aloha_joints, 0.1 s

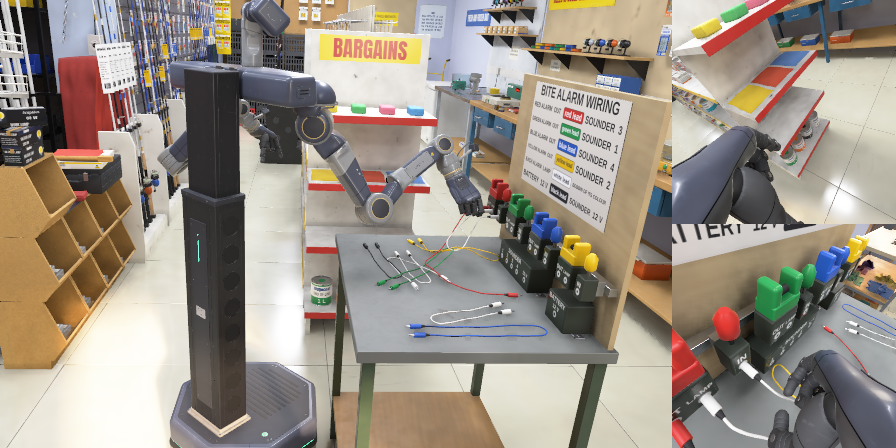R joints 50 41 -31 85 -10 -102 99, 488 -528 134, 42 -4 -91, -43 -89 -16, 8, tips 17 31 106, 18 64 108, 7 44 74, -9 40 66, -22 39 60. L joints 100 46 -77 131 55 -86 30, 375 287 181, 4 -26 -97, -98 -17 0, 72, tips 15 12 123, 15 -106 124, 6 -44 74, -10 -40 66, -21 -39 59. Torso joints 628. Base. Camera -1055 -1277 661, 72 61 -33, 66 -75 5
[1.747, 0.805, -1.347, 2.285, 0.959, -1.495, 0.517, 0.75, 0.015, 0.012, 0.123, 0.015, -0.106, 0.124, 0.006, -0.044, 0.074, -0.010, -0.040, 0.066, -0.021, -0.039, 0.059, 0.880, 0.716, -0.545, 1.483, -0.173, -1.788, 1.731, 0.08, 0.017, 0.031, 0.106, 0.018, 0.064, 0.108, 0.007, 0.044, 0.074, -0.009, 0.040, 0.066, -0.022, 0.039, 0.060, 0.628, 0.000, 0.000, 0.000]

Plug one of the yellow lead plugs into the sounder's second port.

[1.747, 0.805, -1.347, 2.285, 0.959, -1.495, 0.517, 0.75, 0.015, 0.012, 0.123, 0.016, -0.106, 0.124, 0.006, -0.044, 0.074, -0.010, -0.040, 0.066, -0.022, -0.038, 0.060, 0.940, 0.635, -0.570, 1.577, -0.141, -1.711, 1.588, 0.08, 0.017, 0.030, 0.106, 0.018, 0.063, 0.108, 0.007, 0.044, 0.074, -0.009, 0.040, 0.066, -0.021, 0.039, 0.060, 0.628, 0.000, 0.000, 0.000]
